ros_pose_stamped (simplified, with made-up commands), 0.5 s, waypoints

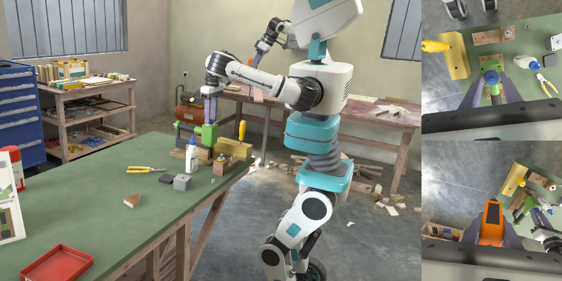R 428 -195 1166, 42 7 -91, -17 99 0, 42. L 500 70 964, 0 0 -100, 5 100 0, 44. Base. Camera -213 1430 1429, 43 -83 -35, -88 -48 5
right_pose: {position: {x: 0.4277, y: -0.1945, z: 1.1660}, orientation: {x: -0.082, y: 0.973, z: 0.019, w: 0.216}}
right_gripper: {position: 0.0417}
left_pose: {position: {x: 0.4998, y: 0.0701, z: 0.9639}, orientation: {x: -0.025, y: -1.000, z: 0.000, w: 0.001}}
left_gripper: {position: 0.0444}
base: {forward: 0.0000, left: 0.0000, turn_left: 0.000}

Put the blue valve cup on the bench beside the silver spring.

right_pose: {position: {x: 0.4274, y: -0.1942, z: 1.1666}, orientation: {x: -0.081, y: 0.973, z: 0.016, w: 0.216}}
right_gripper: {position: 0.0319}
left_pose: {position: {x: 0.4994, y: 0.0703, z: 0.9642}, orientation: {x: -0.026, y: -1.000, z: 0.000, w: -0.001}}
left_gripper: {position: 0.0324}
base: {forward: -0.0006, left: 0.0004, turn_left: 0.000}
